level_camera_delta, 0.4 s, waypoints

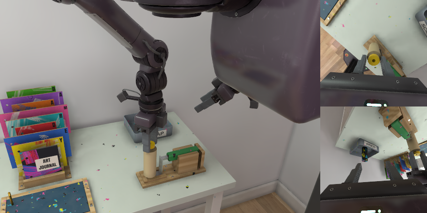R 150 448 844, -66 70 27, -38 0 -93, 64. L -15 518 708, 0 100 0, 42 0 91, 38. Base. Camera 1458, 1 48 88, 100 -3 0

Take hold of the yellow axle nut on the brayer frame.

R500500500 L500500500500465499500 B500500500
